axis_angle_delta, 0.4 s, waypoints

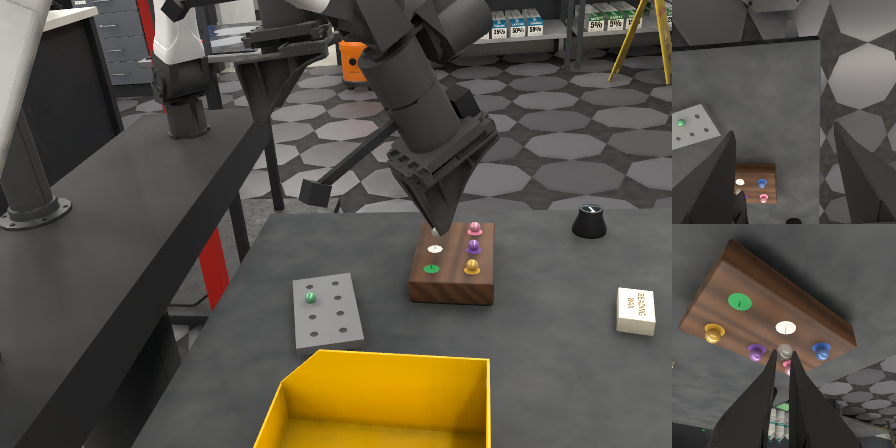R 464 -68 59, 40 22 -89, -47 88 1, 11. L 269 44 167, 6 -4 -100, 5 100 -3, 75. Camera 453 -651 363, -15 88 -45, 99 11 -10

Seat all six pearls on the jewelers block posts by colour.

right position: -0.2 -0.1 -0.3; rotation: 0.02 -0.71 0.71 0.1; gripper: 0.8
left position: 0.0 0.0 0.0
